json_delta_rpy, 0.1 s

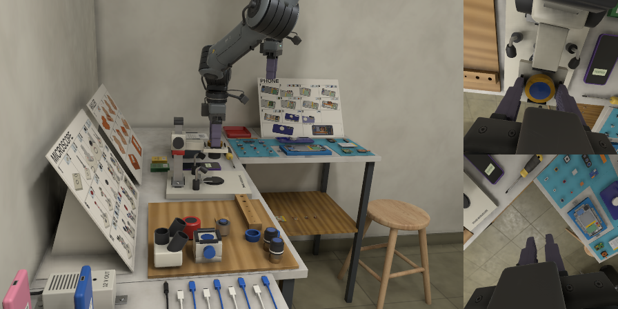R 300 -300 335, 0 0 -100, 0 -100 0, 17. L 385 26 159, 1 0 -100, 45 -89 0, 55. Base. Camera -65 1187 515, 30 -90 -31, -94 -33 5

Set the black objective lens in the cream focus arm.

{"left": {"position": {"x": -0.3, "y": -0.1, "z": 4.9}, "grip": 0.66}}
